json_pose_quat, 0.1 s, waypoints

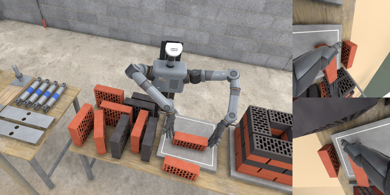R 597 47 235, 88 39 -28, -25 -11 -96, 25, tips 58 103 74, 33 140 100, 6 150 106, -22 143 98. L 596 303 252, 49 -87 7, -23 -5 97, 27, tips 58 -103 74, 33 -140 100, 6 -154 101, -23 -154 82. Base. Camera 1428 -132 1455, -69 -2 -72, -8 100 5
{"right": {"position": [0.597, 0.047, 0.235], "rotation": [0.504, -0.670, 0.435, -0.328], "gripper": 0.025, "thumb": [0.058, 0.103, 0.074], "index": [0.033, 0.140, 0.100], "middle": [0.006, 0.150, 0.106], "ring": [-0.022, 0.143, 0.098]}, "left": {"position": [0.596, 0.303, 0.252], "rotation": [0.681, 0.675, 0.097, 0.267], "gripper": 0.027, "thumb": [0.058, -0.103, 0.074], "index": [0.033, -0.140, 0.100], "middle": [0.006, -0.154, 0.101], "ring": [-0.023, -0.154, 0.082]}, "base": [0.000, 0.000, 0.000]}

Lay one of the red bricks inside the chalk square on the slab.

{"right": {"position": [0.598, 0.059, 0.244], "rotation": [0.539, -0.623, 0.469, -0.317], "gripper": 0.024, "index": [0.033, 0.141, 0.098], "middle": [0.006, 0.153, 0.101], "ring": [-0.019, 0.115, 0.118]}, "left": {"position": [0.592, 0.284, 0.259], "rotation": [0.722, 0.631, 0.123, 0.256], "index": [0.034, -0.142, 0.096], "middle": [0.006, -0.152, 0.102], "ring": [-0.019, -0.120, 0.116]}, "base": [0.000, 0.000, 0.001]}
